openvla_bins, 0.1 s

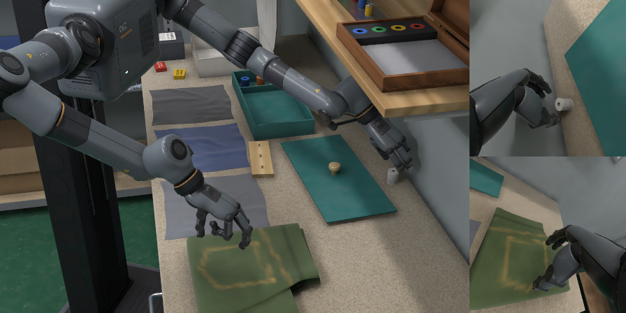R -26 169 1398, 2 85 52, 95 14 -28, 80, tips 17 -2 123, 28 95 125, 6 95 125, -13 40 67. L 421 12 1736, 43 62 66, -50 -44 74, 48, tips 17 -14 124, 26 -79 125, 6 -79 125, -13 -40 67. Base. Camera 1805, -3 -85 -53

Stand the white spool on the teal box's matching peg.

128 128 128 128 128 128 212 128 128 128 128 128 128 128 128 128 128 128 128 128 131 129 128 128 128 123 128 125 129 128 128 128 128 128 128 128 128 128 128 128 128
